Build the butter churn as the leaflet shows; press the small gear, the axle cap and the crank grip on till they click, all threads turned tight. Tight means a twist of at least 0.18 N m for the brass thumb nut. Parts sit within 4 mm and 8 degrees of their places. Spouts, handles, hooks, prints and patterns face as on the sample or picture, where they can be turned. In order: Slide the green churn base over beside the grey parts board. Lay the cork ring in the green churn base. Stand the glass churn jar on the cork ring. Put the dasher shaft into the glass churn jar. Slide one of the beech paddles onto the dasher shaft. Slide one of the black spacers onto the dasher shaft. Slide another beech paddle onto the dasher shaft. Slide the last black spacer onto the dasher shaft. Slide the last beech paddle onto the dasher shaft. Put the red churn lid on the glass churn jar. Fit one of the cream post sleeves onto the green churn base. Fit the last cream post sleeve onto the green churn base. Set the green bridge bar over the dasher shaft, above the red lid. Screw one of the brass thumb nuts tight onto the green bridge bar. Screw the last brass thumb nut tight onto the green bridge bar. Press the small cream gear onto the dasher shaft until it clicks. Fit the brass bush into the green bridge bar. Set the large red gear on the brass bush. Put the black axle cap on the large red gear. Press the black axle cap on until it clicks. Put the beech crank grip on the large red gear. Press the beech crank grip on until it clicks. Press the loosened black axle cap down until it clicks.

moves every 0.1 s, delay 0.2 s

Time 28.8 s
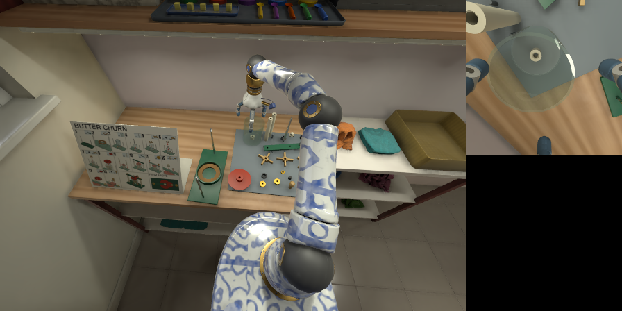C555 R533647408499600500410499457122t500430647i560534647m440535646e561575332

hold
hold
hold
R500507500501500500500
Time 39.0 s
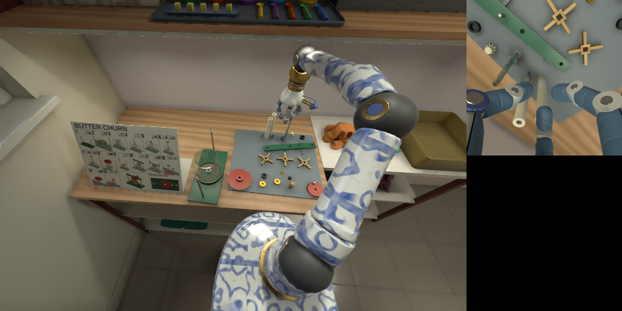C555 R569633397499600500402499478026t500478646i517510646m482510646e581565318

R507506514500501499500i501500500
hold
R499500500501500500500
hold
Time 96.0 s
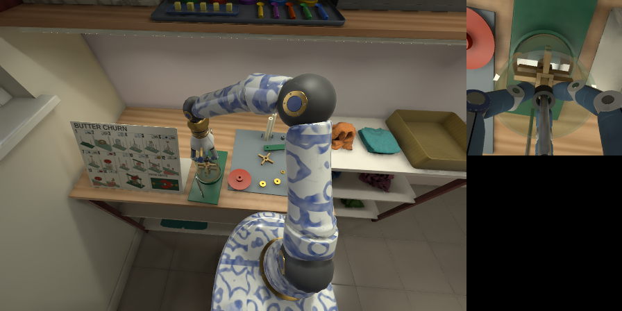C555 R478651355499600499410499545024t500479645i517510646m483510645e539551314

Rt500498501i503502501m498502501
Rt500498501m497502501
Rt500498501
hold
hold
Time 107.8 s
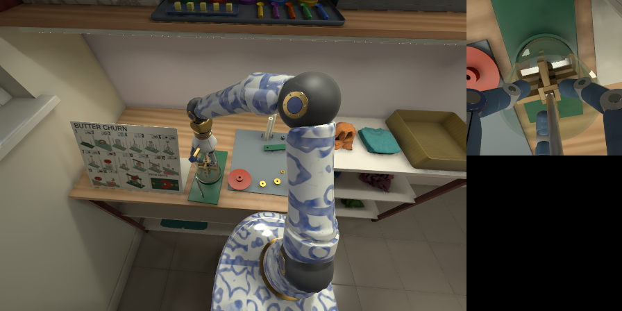C555 R480651353496600498435499576035t500474646i523513646m478513646e538548311

R500480500e506495494
R501473500t500499500
R501469500
R500468500
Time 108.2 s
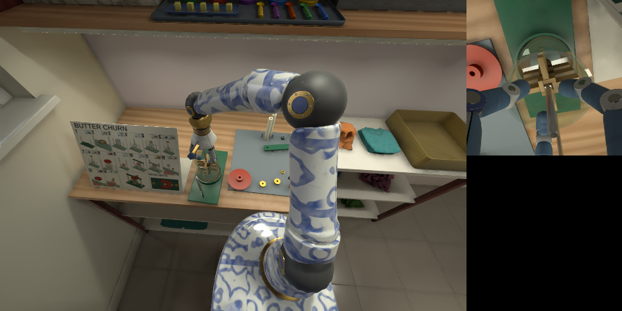C555 R480643353496600498435499576036t500474646i523513646m477513646e540546308

R502470500t500497500i503502500m498502500
R512479497500502499500
R523492494501504499500
R532508491501504499500
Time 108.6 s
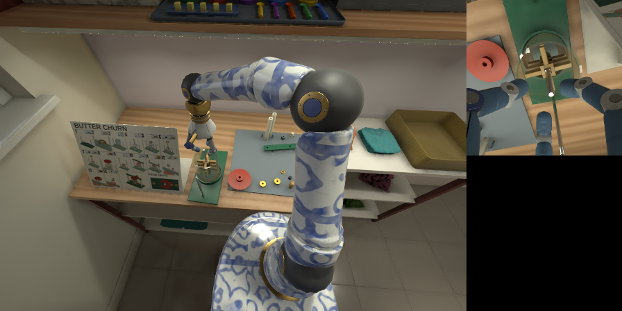C555 R482631353497600499436499577040t500471646i524514646m476514646e542542302

R537521490t500497500i502501500m497501500
R536530491500502499500
R534534492500502499500t500498500m498501500
R530538493500502499500
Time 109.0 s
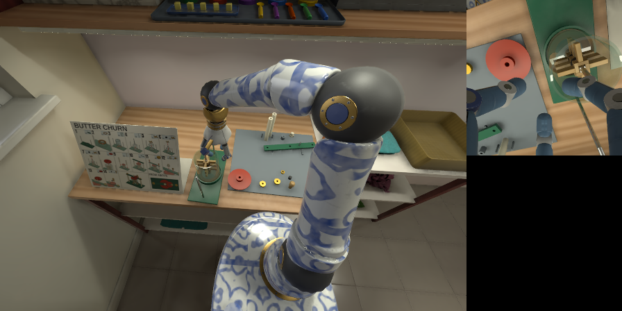C555 R497639349498600500439498580045t500469647i526515646m474515646e547538295

R526540494
R523542496500501499500
R521541498500501499500e506512521
R516533500e505511520
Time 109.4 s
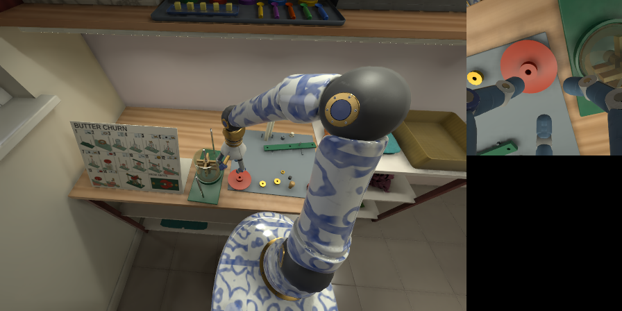C555 R509657346499600500441499581047t500468647i527515646m473516647e549540299

R510524501e502509515
R505513500501501500500
hold
hold
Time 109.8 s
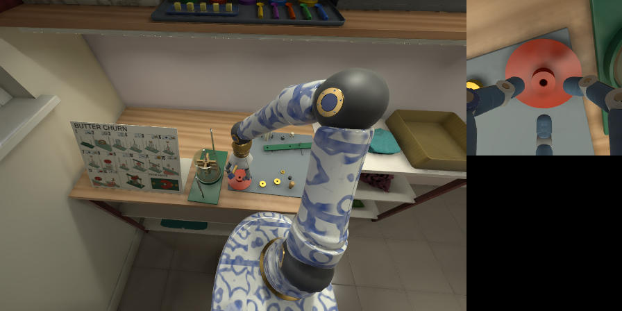C555 R514668346499600500442499581047t500468647i527515646m473516647e551544305

hold
R499510501500495499500
R499520500500491499500
R499520500500493500500
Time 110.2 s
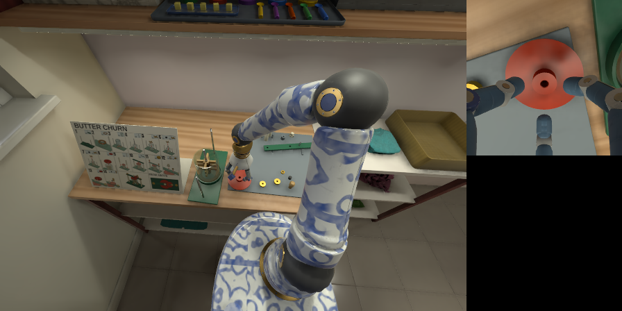C555 R514670346499600500440499580047t500468647i527515646m473516647e550545307

R500515500
R500508500500500500500
R500502500
hold
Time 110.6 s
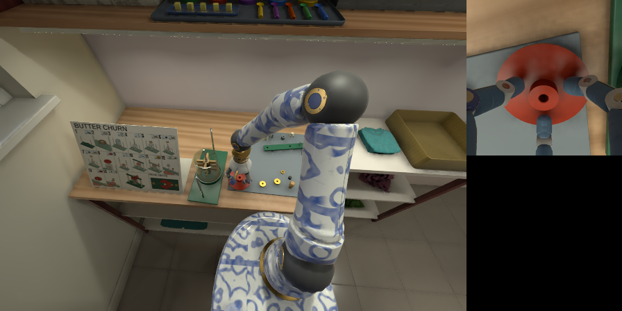C555 R514677346500600500435500576047t500468647i527515646m473516647e549549312

Rt500503500i498499500m502499500
Rt500508500i493496500m507496500
Rt500512500i490494500m510494500
Rt500502499i497499499m503498499
Rt500506498i492496497m508495497
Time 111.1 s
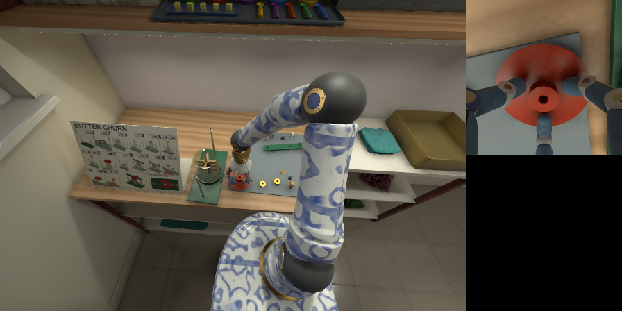C555 R514677346500600500435500576037t500474647i523513646m477513647e549548312

Rt500511496i487492494m513492494
R500499500t500509497i489493495m511494495
R500494500t500508497i490494496
R500489500m510494496
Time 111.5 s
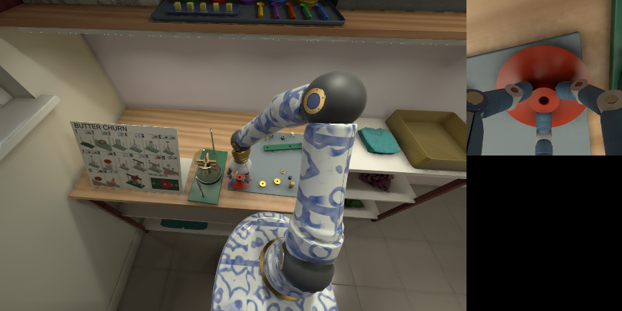C555 R514677346500600500435500576026t500478646i518511645m482510645e549548312

R501486499i489494495m511494495
R500486500t500509497
R500491500i488494495
Rt500509496i488493494
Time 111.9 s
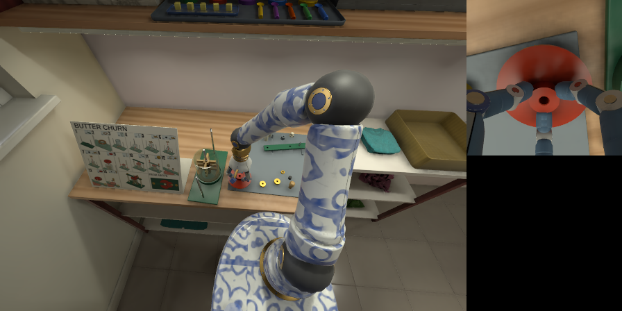C555 R514672346500600500435499576026t500478646i518511646m482510646e550546308

Rm512493494
Rt500510496i487493494
R500498500t500510496
R498488501i487492494m513492494
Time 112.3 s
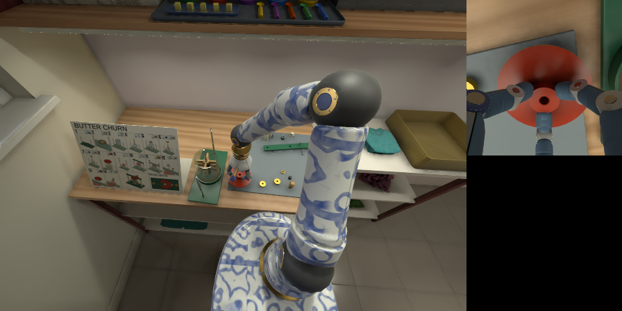C555 R514671346500600500435500576026t500479646i518511646m482510646e550545307

R496476503i486492493
R494463504t500511495m514492493
R492454506499500500500i485492493
R489451506499499500500
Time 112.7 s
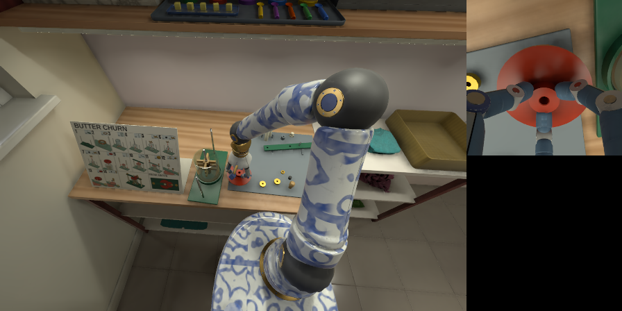C555 R513663347500600500435499576026t500479646i518511645m482510646e551541301

R485451506499499500500
R478455507498499499500
R472460507e495501502
R473468506499499500500
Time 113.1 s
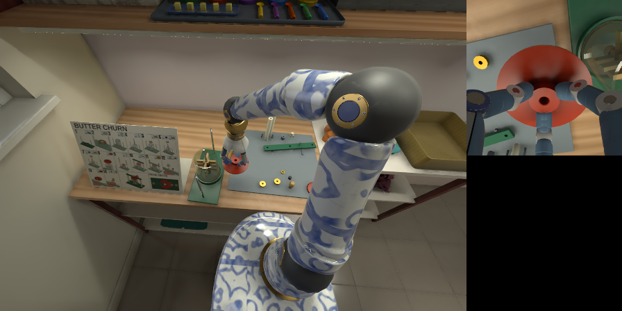C555 R507641350500600500434500575026t500479646i518511646m482510646e549537294

R479477504
R488488502
R496497501
hold
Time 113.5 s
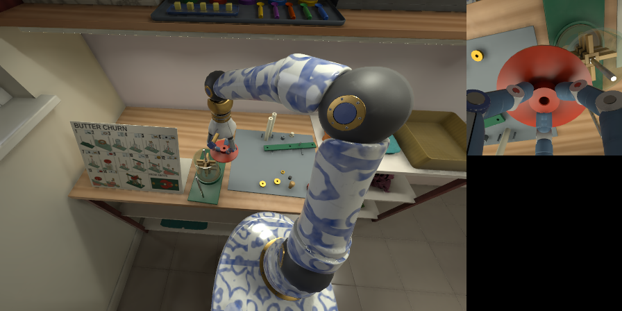C555 R497629352500600498434502575026t500479646i518511646m482510646e547538296

hold
R490500501
R479500502
R473500504
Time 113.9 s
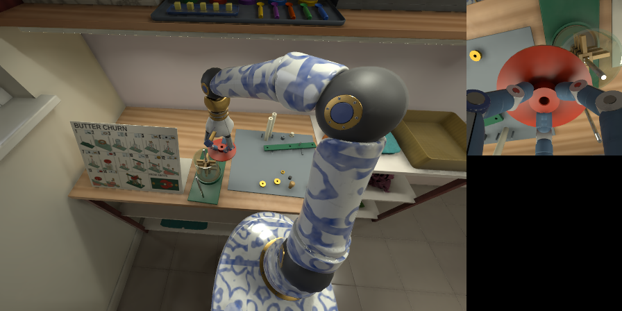C555 R496629352500600498434502575026t500479646i518511646m482510646e546539297

R473500504
R474500503
R477501503
R485503502
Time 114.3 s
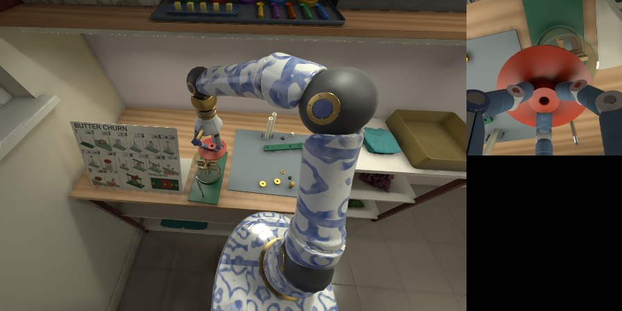C555 R484629354501600498434502575026t500479646i518511646m482510646e541543303

R493505501
R498506500
R499507500
R500504500
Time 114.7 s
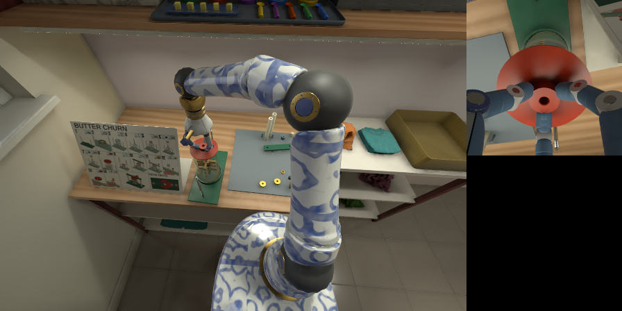C555 R478631354500600498434502575026t500479646i518511646m482510646e539545306

hold
hold
hold
R500509500
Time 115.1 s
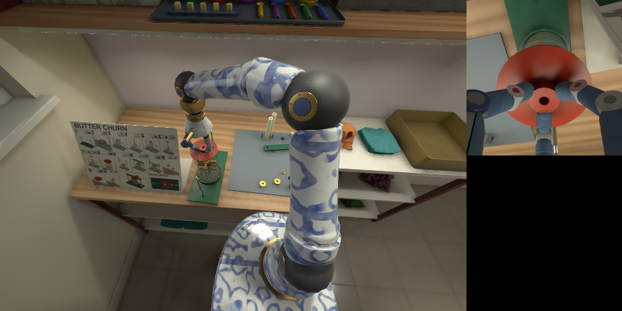C555 R478632354500600498434502575026t500479646i518511646m482510646e539545306

R500519500
R500524500
R501523500
R501518500
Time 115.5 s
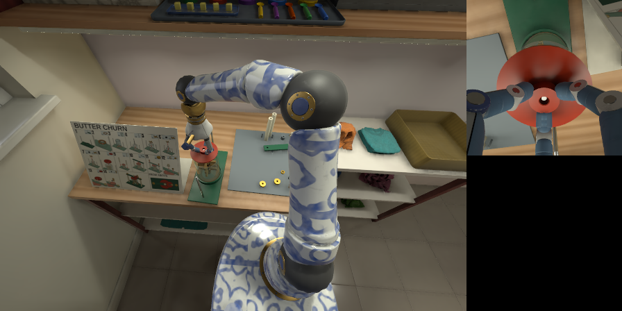C555 R478638354500600498434502575026t500479646i518511646m482510646e538547309

R500512499t500508497i489493495m511494495
R500506499t500503499i496498499m504498499
Rt500499500i501500500m499500500
Rt500499500i501501500m499501500
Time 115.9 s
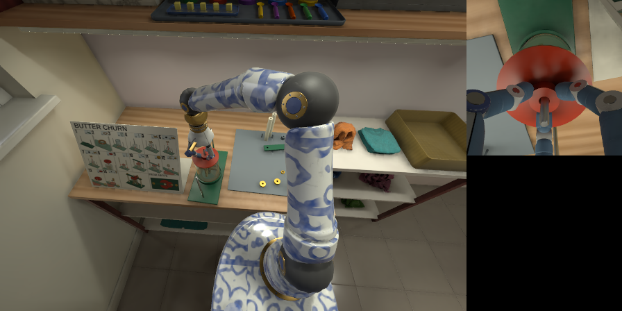C555 R478645354500600498434502575026t500479646i518511646m482510646e537548310

Rt500498500i501501500m498501500
Rt500498500i502501500m498501500
R500500500t500494500i505503500m495503500
Ri505503500m494504500
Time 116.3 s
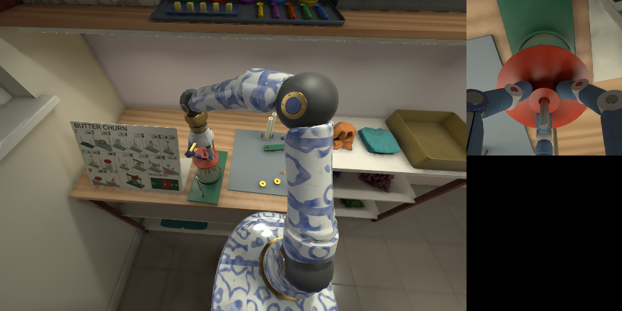C555 R479645354500600498434502575031t500476646i520512646m480511646e537548310

Rt500496500i505502500m494504500
Rm496502501
Rt500499501i502501501m498501501
hold
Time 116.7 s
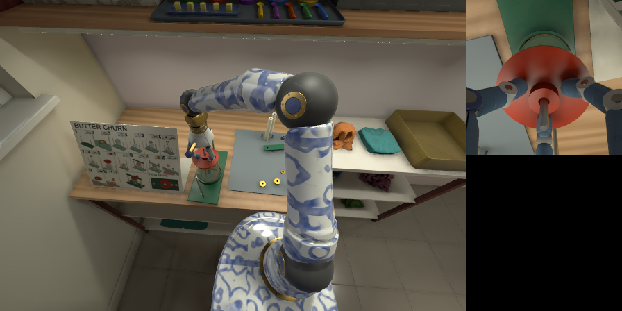C555 R478645354500600498434502575044t500470646i526515646m474515646e537548311

Rt500499500
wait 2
R500490500
R500478500t500503500i498498500m502499500
R500471500t500501500i497498499
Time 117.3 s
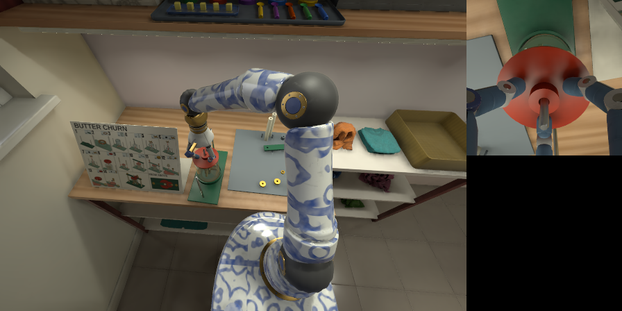C555 R479643354500600498434502575045t500469646i526516647m473515647e537547310

R502469502501501500500t500506498i492495497m508496497
R509472507501508501500t500503500i497499500m503498500e508492490
R519477513502515501500t500504499i496498499m504497499e511492491
R530485521503522501500t500499501i501501501m499500501
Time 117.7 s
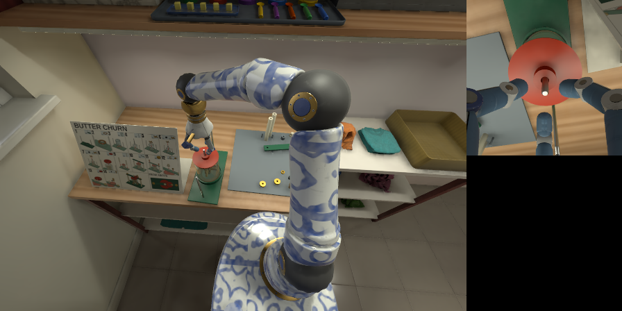C555 R480630356499600499438500578034t500474646i521512645m479513645e540544305

R537493526504527500500t500502499i497498499m503498499
R540499529504528500500t500507498i491495497m508495497
R541503530504527500500t500499501i502501501m499501501
R541505529504526499500
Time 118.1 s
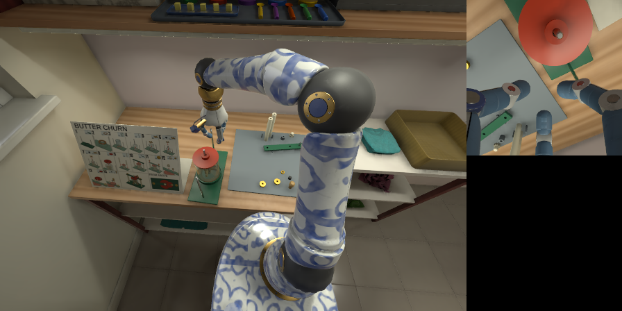C555 R498627368499600505476495597024t500479645i516510644m483510644e544542302

R541507529505525498500
R540508528504523498500
R540508528504523498500
R540508529504522498500
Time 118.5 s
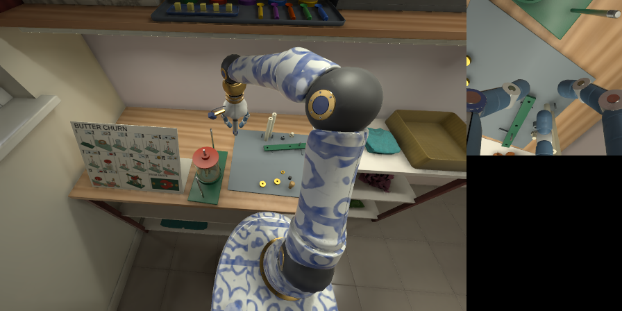C555 R516630381504599510514489598035t500474647i522513646m478513646e547543304

R539509529503519498500
R540509529502516498500
R540509529502514498500
R539508529502510498500
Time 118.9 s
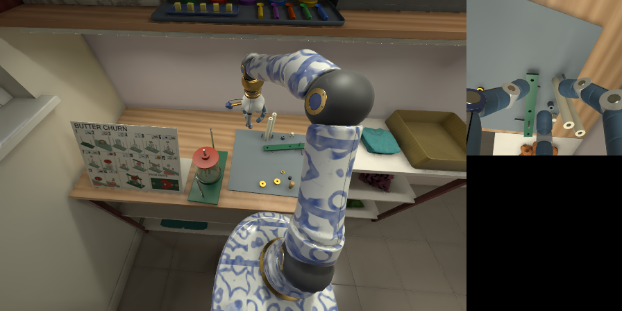C555 R535634394510599511541486590035t500474647i522513647m478513646e550548311

R537508528502506499500e514519519
R532507523501503500500
R523505517501501500500
R511502509
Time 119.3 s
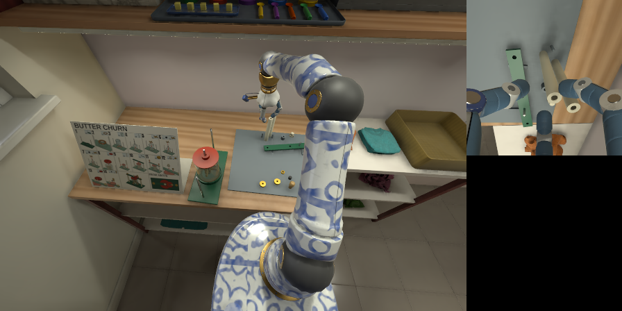C555 R549637404512599511548484586035t500474647i522513647m478513646e555556319

R503501502501500499500
hold
hold
R499510500
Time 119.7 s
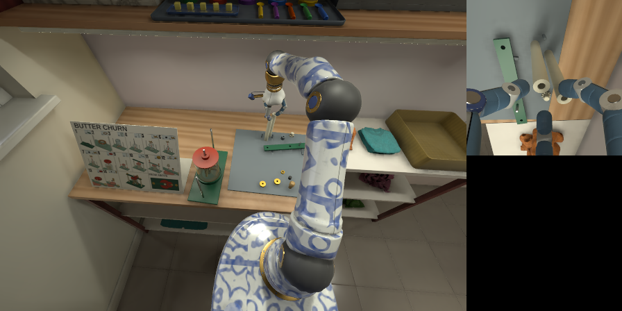C555 R552638407513598512548483586035t500474647i522513647m478513646e556557321

R499519500
R500520500
R500515500
R500508500
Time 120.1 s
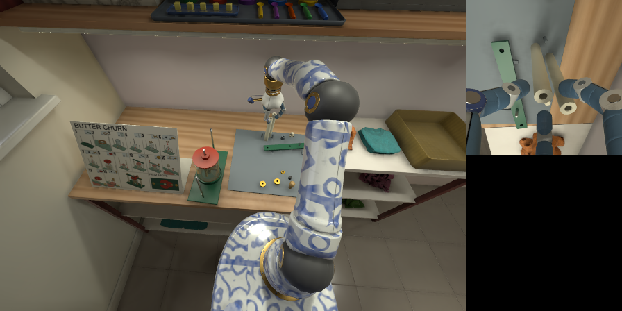C555 R552645407513598512548483586035t500474647i522513647m478513646e556559322

hold
hold
Rt500503500i498499500m502499500
Rt500509500i493496500m507496500
Rt500508500i494497500m505497500
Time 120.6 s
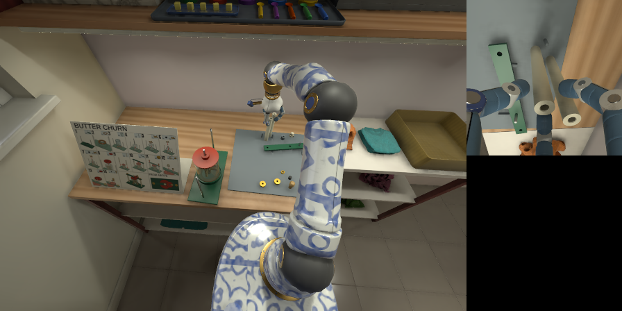C555 R552647407513598512548483586034t500475647i522513647m478513646e556559322

Rt500506498i492495497m508495497
Rt500502500i498499500m501499500
Rt500504500i497498500m503498500
Rt500504498i495497498m505497498
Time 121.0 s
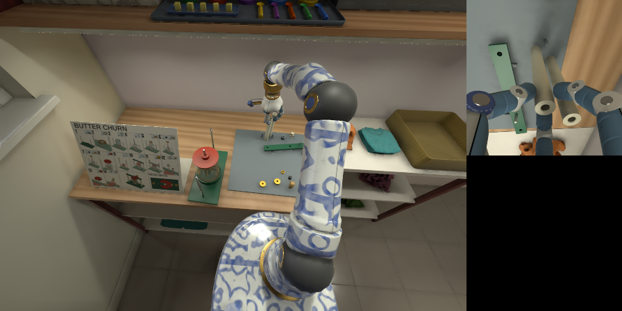C555 R552647407513598512548483586019t500483646i515509645m485509646e556559322

Rt500510494i487492492m514492492
R500498500t500513493i483490489m518490489
R500491499
R500484499t500513494i483491490
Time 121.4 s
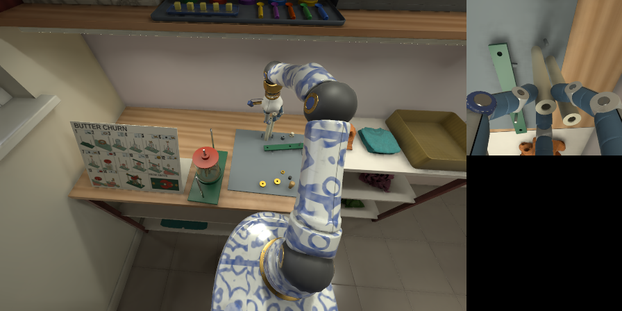C555 R552646407513598512548483586014t500485645i514508645m487507645e556559322

R500480500t500513493
R500480500t500514492i481490488m518491489
R499487500t500516491i479488486m520489487
Rt500517490i477487484m522488485
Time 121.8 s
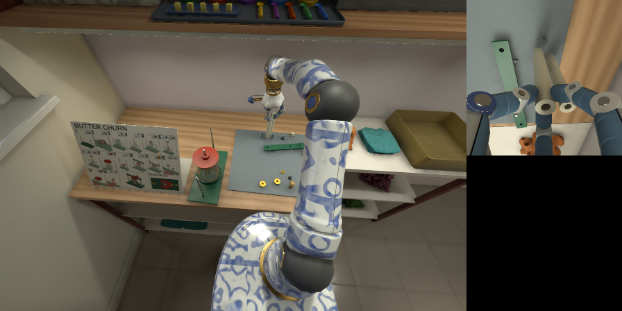C555 R552639407513598513548483586014t500485645i513508645m487507645e556557320

R500499500
Rm522489485
R499499498500499500500
R491497491500496500500
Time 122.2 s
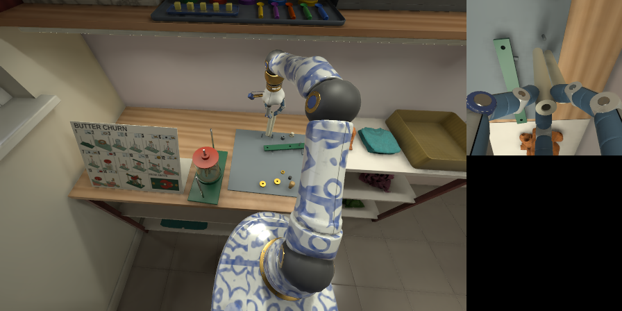C555 R552637407513598512548483586013t500486645i513508645m487507645e556557320

R482493483500491500500
R472490475499484501500
R465488469499478501500
R462485468499475501500
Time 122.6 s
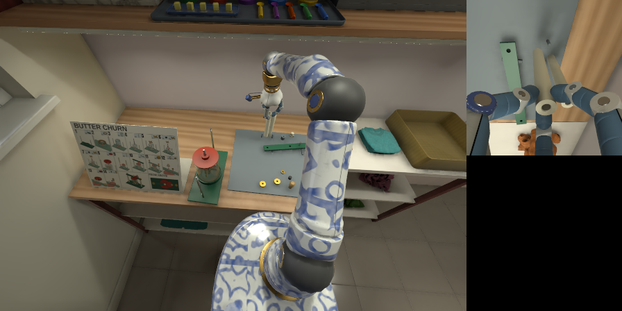C555 R546636402511598514539483590013t500486645i513508645m487507645e554551314

R461482469499474501500
R461479473498474500500
R461475478498473500500
R461471484498471501500e499494491
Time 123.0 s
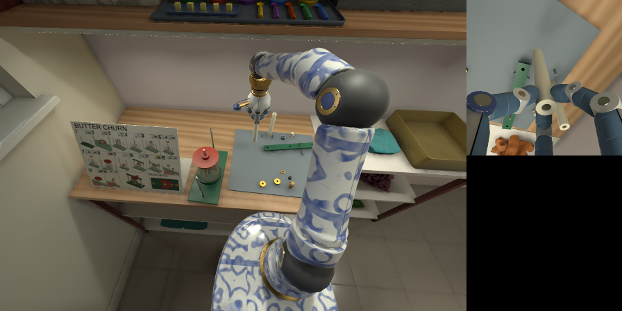C555 R529629388505599516503484599013t500486645i513508645m487507645e552543303

R461468489498471501500e499498498
R460466494499475501500e494502504
R459467496499479501500
R460467498499485500500m522490486
